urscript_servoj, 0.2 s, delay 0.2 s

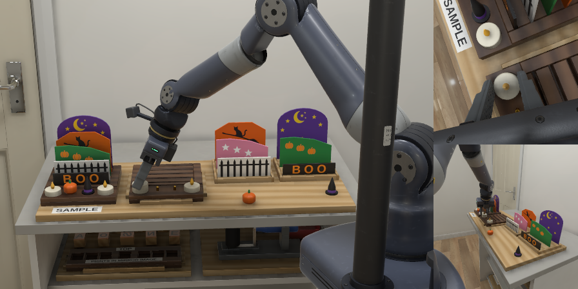R joints -36 51 74 23 35 133, 526 396 64, 18 40 -90, 92 -40 0, 35. Torso joints 512. Camera -976 774 708, 88 -33 -34, -36 -93 -1
servoj([-0.6222, 0.8869, 1.2862, 0.4012, 0.6049, 2.3138])
rq_move(174)
set_torso([0.512])

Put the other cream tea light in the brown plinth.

servoj([-0.6228, 0.9045, 1.2864, 0.4119, 0.5880, 2.3021])
rq_move(183)
